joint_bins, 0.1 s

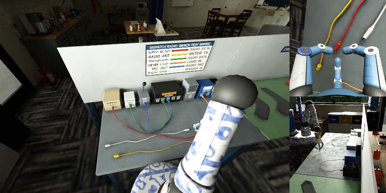R joints 39 30 -9 113 9 37 -50, 354 -305 35, 1 1 -100, 100 -8 1, 28, tips 0 -22 132, 19 11 132, -19 11 133. Torso joints 540. Base. Head -10 42. Camera 22 136 721, 73 -13 -67, -17 -99 0

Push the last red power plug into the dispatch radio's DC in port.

128 129 128 129 128 127 128 50 128 128 128 128 128 128 128 128 128 128 128 128 128 128 128
